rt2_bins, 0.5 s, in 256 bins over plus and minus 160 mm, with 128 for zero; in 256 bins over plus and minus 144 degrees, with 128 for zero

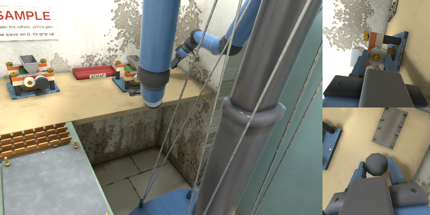R 629 -269 84, 42 26 -87, 54 -84 1, 53. L 504 -21 76, 93 -37 0, 0 0 -100, 42. Base. Camera -438 544 572, 70 -50 -51, -52 -85 12

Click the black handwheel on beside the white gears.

0 128 128 128 128 128 128 136 137 128 127 128 128 128 168 128 128 128
